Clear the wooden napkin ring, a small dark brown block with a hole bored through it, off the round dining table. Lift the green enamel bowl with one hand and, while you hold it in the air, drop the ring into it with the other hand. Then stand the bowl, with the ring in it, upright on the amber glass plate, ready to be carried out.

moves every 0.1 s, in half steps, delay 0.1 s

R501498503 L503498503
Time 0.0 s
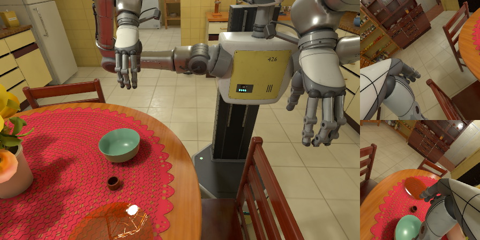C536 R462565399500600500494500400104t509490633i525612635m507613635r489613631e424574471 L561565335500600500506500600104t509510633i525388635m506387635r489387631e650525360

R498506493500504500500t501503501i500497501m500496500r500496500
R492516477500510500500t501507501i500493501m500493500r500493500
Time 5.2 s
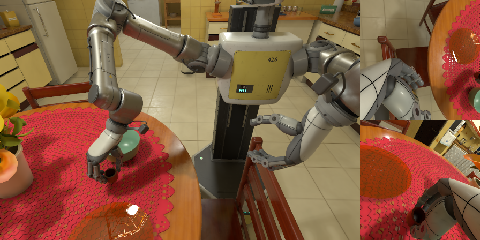C536 R440623351499600499427499432033t514525634i525574635m506574635r489568631e439526440 L539576333443544569497415552056t513485634i525413636m506413635r489413631e640561349

R504470501t501512498 L497502501507498505500
R504488501t501512498 L500500500504498501500
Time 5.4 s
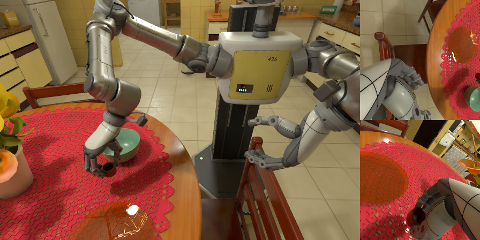C536 R440617351500600499427499432033t514524634i525574635m506574636r489568631e437527444 L538576333441540570499413548056t513485634i525413636m506413635r489413631e640563349

R501496503t501512498
Rt501511497
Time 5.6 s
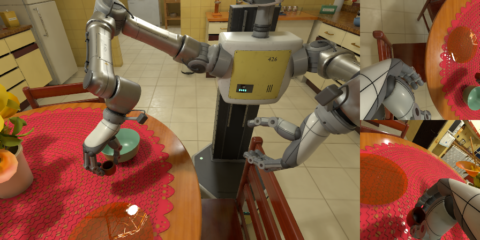C536 R441616351499600499427499432033t514525634i525575636m506574636r489568631e437527444 L538576333440538571499412547056t513485634i525413636m506413635r489413631e639564349

Rt500511497
Rt500511497
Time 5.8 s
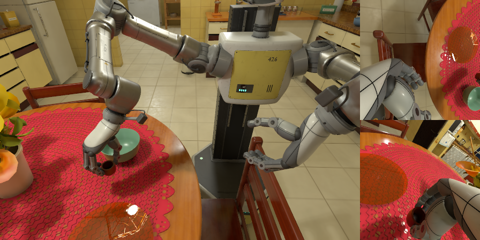C536 R440616351499600499427499432033t514525634i525575636m506574636r489568631e437527444 L537576333440538571499412547056t513485634i525413636m506413635r489413631e639564349

Rt500511498
Rt500511498
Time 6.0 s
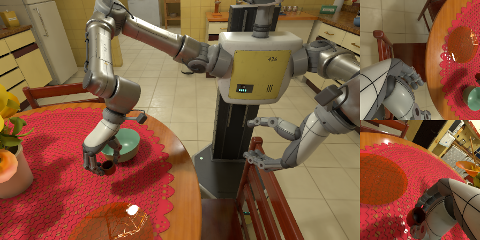C536 R440616351499600499427499432034t514524634i525574636m506574636r489568631e437527444 L537576333440538570499412547056t513485634i525413636m506413635r489413631e639564349

Rt500511498 L503498503
Rt500512498 L505496504
Rt500512498
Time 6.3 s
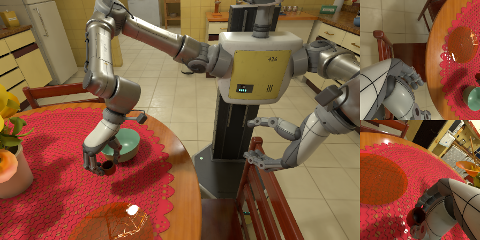C536 R440616351499600499427499432034t514524634i525574636m506574636r489568631e437527444 L538576333440538570499412547056t513485634i525413636m506413635r489413631e639564349

Rt500512498
Rt500512498
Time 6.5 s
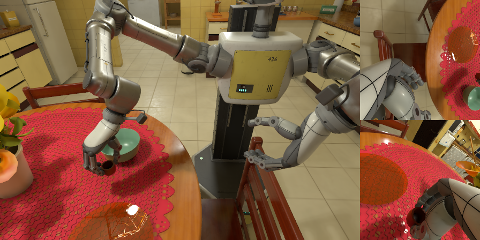C536 R440616351499600499427499432033t514524634i525574636m506574636r489568631e437527444 L538576333440538570499412547056t513485634i525413636m506413635r489413631e640564349

Rt500512498
R506492502497498497500t500512498 L499500502501500503500
R516484502495494491500t500512498 L497502503507498505500
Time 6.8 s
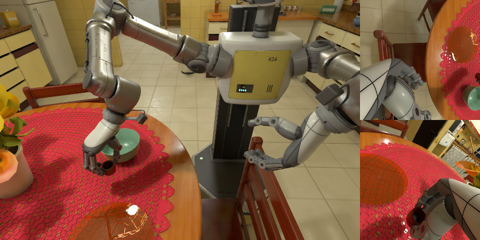C536 R440616351499600499427499432033t514524634i525574636m506574636r489568631e437527444 L538576333440538570499412547056t513485634i525413636m506413635r489413631e640564349

R527474502491488486500t500512498 L490506503512496507500
R539464500487482478500t500512498 L487508501516494508500
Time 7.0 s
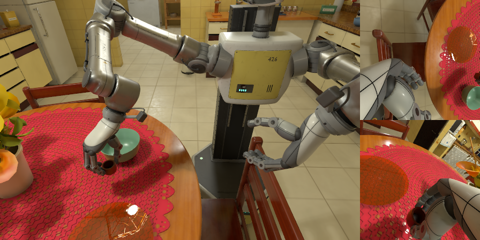C536 R442615351502600498428500431033t514524634i525574636m506574636r489568631e435529447 L537576333439536571500411545056t513485634i525413636m506413635r489413631e639565349

R543460500484478474500t500512497 L482510502520492510500
R545458501483478472500t500512497 L482510502520492510500
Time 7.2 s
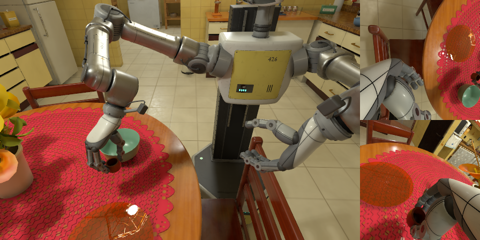C536 R446612350510599494432502426033t514524634i525574636m506574636r489568631e432535452 L536577333437530571501408540056t513485634i525413636m506413635r489413631e639568349

R547458501483478472500t500512497 L482512502520492510500
R547458501483478472500t500511498 L482510502520492510500
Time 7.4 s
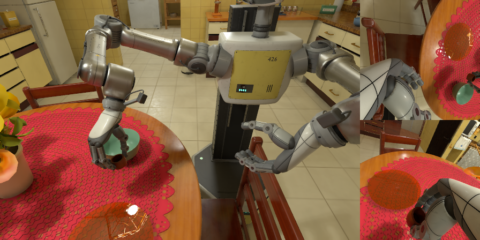C536 R451607350521597489439504421033t514524634i525574636m506574636r489568631e428544458 L533578333434522572504406533056t513485634i525413636m506413635r489413631e637572349

R548458499483478472500t500511498 L481510503522492511500
R548460499483480472500t500511498 L481508503521492513500
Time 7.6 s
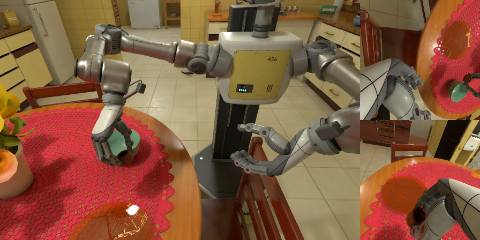C536 R456603350531594485446505416033t514524634i525574636m506574636r489568631e426551461 L531579333431515571506404526056t513485634i525413636m506413635r489413631e636575350

R548460499483480472500t500512498 L479508505519492512500
R548460499483478472500t500511498 L479506505520492510500
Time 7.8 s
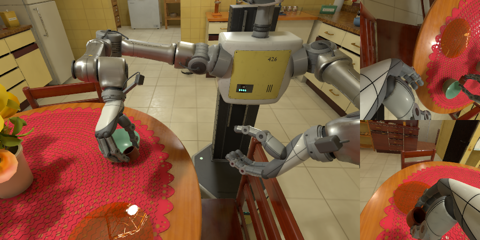C536 R461599349541589483453505412034t514524634i525574636m506574636r489568631e425557463 L528580333429506570510402519056t513485634i525413636m506413635r489413631e635579350

R546462499484478470500t500511498 L478506506520492510500
R546462499484478470500t500511498e496544494 L477504508521492513500
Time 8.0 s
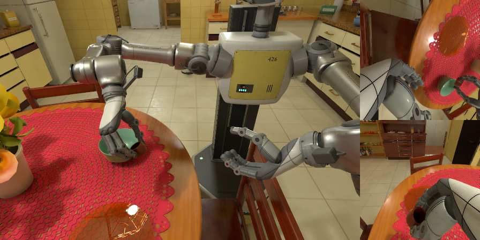C536 R467594349552584481461503408034t514524634i525574636m506574636r489568631e424562464 L526580333427499568513402512056t513485634i525413636m506413635r489413631e634583350

R548462499483478472500t500512498e497546492 L477504508521492513500
R548462498483478472500t500512498e497556481 L477502510520492510500
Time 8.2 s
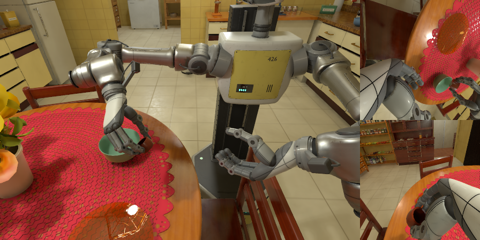C536 R472590348562576481468502405034t514524634i525574636m506574636r489568631e424566464 L523581333425490565517402505056t513485634i525413636m506413635r489413631e633587351

R548462498483478472500t500512498 L476500512520492510500
R548460498483478472500t500511498 L473496513520492510500
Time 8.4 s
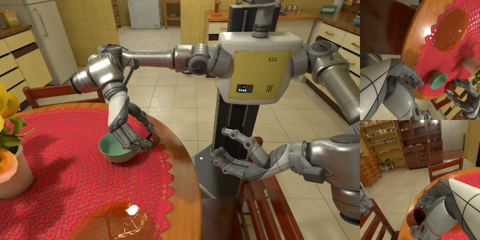C536 R477586348570569482476499403034t514524634i525574636m506574636r489568631e424572463 L520581334424483562520402498056t513485634i525413636m506413635r489413631e631591352

R548464498485480473500t500511497 L473498515520492510500
R549464496484480470500t500511497 L469494518522492511500
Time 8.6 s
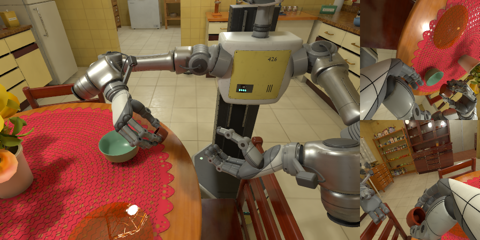C536 R483581347578560484484495401034t514524634i525574636m506574636r489568631e424579460 L517580335423476559524403491056t513485634i525413636m506413635r489413631e630594353

R545466496485480473500t500511498 L469492518519492512500
R538470498487484478500t500511498 L474490518516494508500
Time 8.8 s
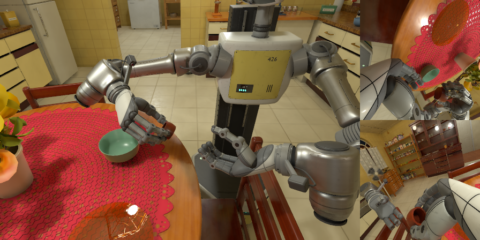C536 R488577347585551487490491401034t514524634i525574636m506574636r489568631e425587456 L514580337422468554528405485056t513485634i525413636m506413635r489413631e628598354

R529476498491488484500t500511498 L481488516510496506500
R523484501492492488500t500512498 L486490514507496505500
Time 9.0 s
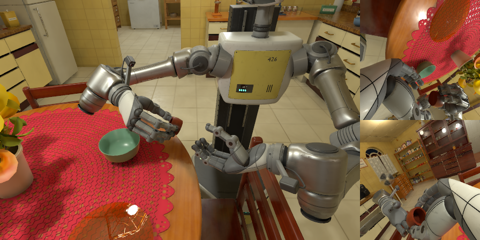C536 R492574346590543490496487401034t514524634i525574636m506574636r489568631e426593451 L510579338422463550531407480056t513485634i525413636m506413635r489413631e626601356

R514488501495494491500t500512498e512540475 L491492512505498504500
R510492502498496495500t500512498e512534475 L494496509504498501500
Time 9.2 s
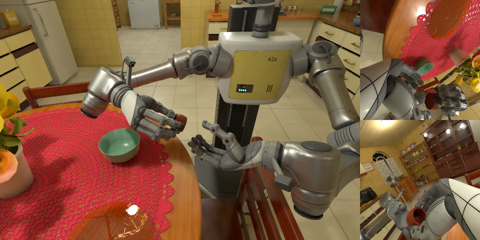C536 R494572346592539492499484401034t514524634i525574636m506574636r489568631e427597449 L508577339422460548533408478056t513485634i525413636m506413635r489413631e625602356

R506496502499498497500t499511498e509522482 L499496504
Rt499511498
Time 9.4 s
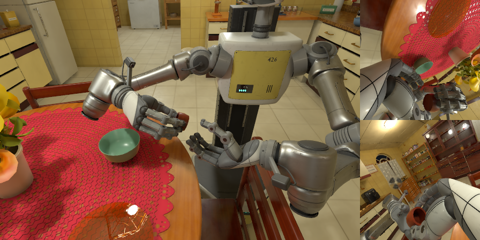C536 R495571346593537494500483401034t514524634i525574636m506574636r489568631e428601447 L507577340422459547534409476056t513485634i525413636m506413635r489413631e624603356

R503498503t499511498
Rt499512498
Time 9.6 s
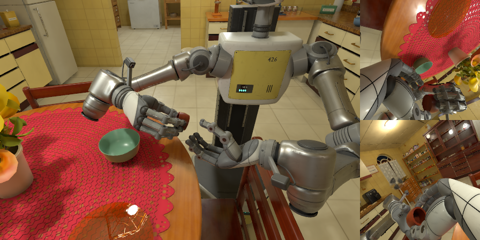C536 R496571346593536494500483402034t514524634i525574636m506574636r489568631e429602446 L507577340422459547534409476056t513485634i525413636m506413635r489413631e624603356

Rt499512498
Rt499512498 L496496505t501497500i500504500m500504500r500503500
Rt499511497 L487492510t501495500i500505500m500505500r500505500
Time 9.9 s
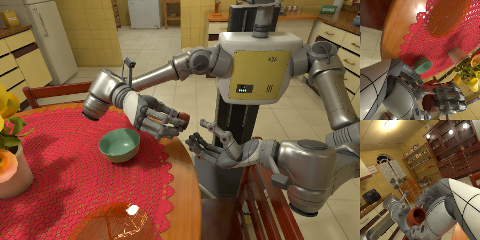C536 R496571346593536494500483402034t514524634i525574636m506574636r489568631e429602446 L507577340422459547534409476056t513485634i525413636m506413635r489413631e624602356

Rt499511497 L478486517i500505500m500505500r500505500
Rt499511497 L475482520t501496501i500505500m500505500r500505500
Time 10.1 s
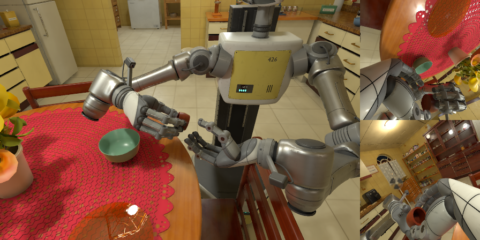C536 R496571346593536494500483402034t514524634i525574636m506574636r489568631e429602446 L506576340422459547534409476050t513483634i525417636m506416635r489415631e623602356

Rt499511498 L475482520t500497501i500506500m500505500r500505500
Rt499511498 L478484517t501497500i500506500m500505500r500505500
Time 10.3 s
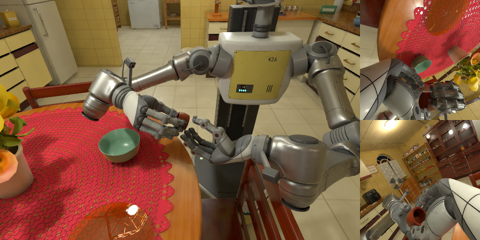C536 R496571346593536494500483402034t514524634i525574636m506574636r489568631e429602446 L503575342422459547534409476045t514480634i525419636m506419635r489418631e621601356

Rt499511498 L484488513t501495500i500506500m500505500r500505500
Rt499512498 L490490509502500501500t501495500i500506500m500505500r500505500
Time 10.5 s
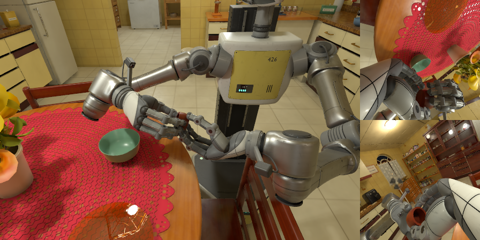C536 R496571346593536494500483402034t514524634i525574636m506573636r489568631e429602446 L500573344422459547534409476039t514478634i525423636m506422635r489421631e619600356

Rt499512498 Lt500501500i500506500m501500500r500505500
Rt499512498 L499496504t500497499i500502499m500501499r500506500
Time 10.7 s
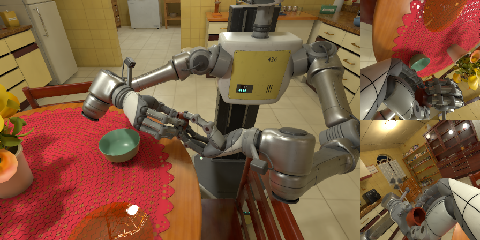C536 R496571346593536494500483402034t514524634i525574636m506573636r489568631e429602446 L499573345422458547534409476036t514477634i525426636m506424636r489425631e618600356

Rt499511498 L500496504t501492498i499504498m500502499
Rt499511498 Lt501488498i499505498m500503499
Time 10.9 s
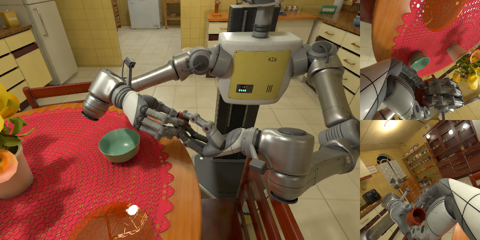C536 R496571346593536494500483402033t514524634i525574636m506573636r489568631e429602446 L499573345422458546534409476036t514478634i525427636m507424635r489428631e618600356

Rt499512498 Lt501492499i499504499m500502500
Rt499512498i500493498 Lt500492499i500505499r500502499
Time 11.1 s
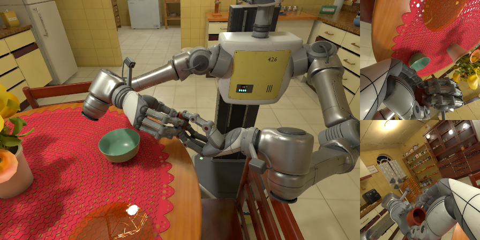C536 R496571346593536494500483402034t514524634i525574636m506573636r489568631e429602446 L499572345422458546534409476034t514476634i525426635m507424635r489429632e618600356

Rt499512498 Lt500492498
Rt499511498 Lt500490498i499506499m500503499
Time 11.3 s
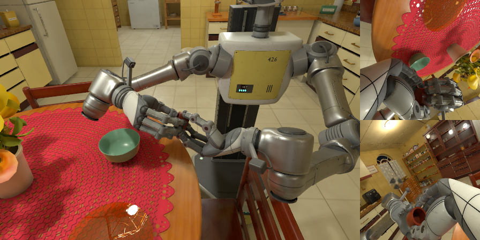C536 R496571346593536494500483402033t514524634i525574635m506573636r489568631e429602446 L499572345422458546534409476035t514476634i525426635m507424635r489429631e618600356

Rt499512498 Lt500490498i499506499
R501498503t499506499i499497499m500498499 Lt500490498
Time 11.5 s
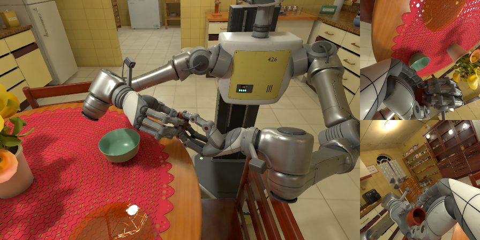C536 R496571346593536494500483401033t514524634i525574635m506573635r489568631e429602446 L499572345422458546534409476034t514476634i525426635m507425635r489429631e618600356

R499496502t500501500i499500500m500500501 Lt500489498i499507498m500503499
R499496502t500499500i500501500m500501500r500501500 Lt500489498
R497496501m500501500 Lt500489498
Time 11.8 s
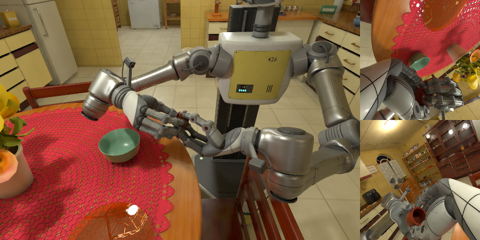C536 R495571346593536494500483401035t514523634i525575635m506574636r489568631e429602446 L499572345422458546534409476034t514476634i525426635m507424635r489431631e618600356

R492494503499500502500t500499500i500501500r500502500 Lt500489498i499507499
R483490504499502504500i500501500m500502500r500502500 Lt500489498
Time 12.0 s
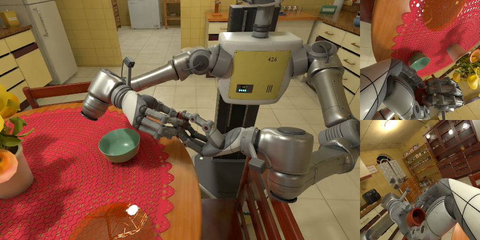C536 R495571346593536494500483402037t514522634i525575635m506574636r489568631e429602446 L498572345422458546534409476034t514476634i525427635m507425635r489431631e618600356

R468486511499506508500t500497500i500503500m500504500r500504500 Lt500489498
R451484521500508515500m500503500r500503500 Lt500489498
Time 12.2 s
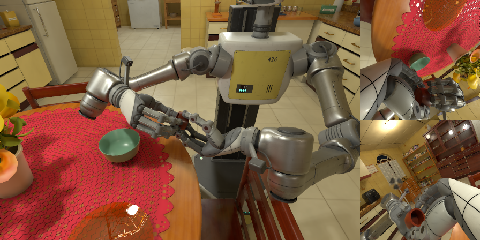C536 R493570346592538493500482402038t514522634i525576635m506575636r489570631e428601447 L499572345422458546534409476034t514476634i525426636m507424635r489431631e618600356

R440490537499512523500t500499500i500503500m500504500r500505500 Lt500489498
R439500551497516529500t500501500r500507500 Lt500489498
